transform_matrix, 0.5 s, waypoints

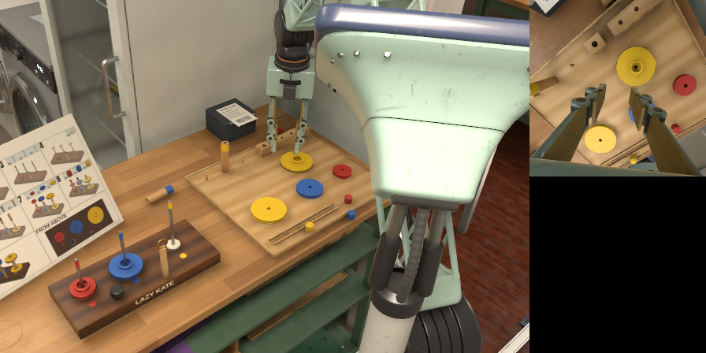R 711 -296 114, -1 2 -100, -70 -72 -1, 48. Base. Camera -236 603 1012, 59 -52 -62, -64 -77 4
matrix: 0.717 -0.697 -0.010 0.711 -0.697 -0.717 0.019 -0.296 -0.020 -0.007 -1.000 0.114; gripper: 0.048
base: 0.000 0.000 0.000

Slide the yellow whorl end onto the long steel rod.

matrix: 0.719 -0.695 0.000 0.720 -0.695 -0.719 0.000 -0.357 0.000 0.000 -1.000 0.092
